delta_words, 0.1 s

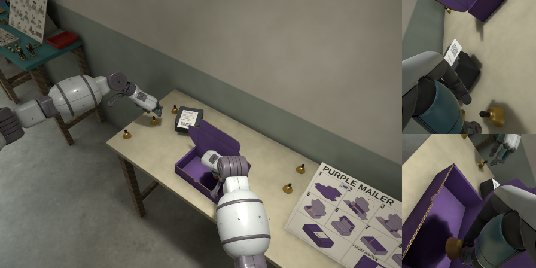R 98 921 622, 32 90 29, -67 0 74, 0, tips 22 44 153, 24 72 155, 9 55 82. L -205 934 961, 15 91 39, -94 0 35, 20, tips 21 -30 153, 23 -86 155, 9 -54 93. Base. Camera 1809, 2 75 66, 100 -3 0

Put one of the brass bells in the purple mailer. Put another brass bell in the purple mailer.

R right 1 down 35 near 1 tipaway 0t500508498i501492498m500500499 L right 1 up 1 tipaway 0t500500500i500500500m500500500 B500500500
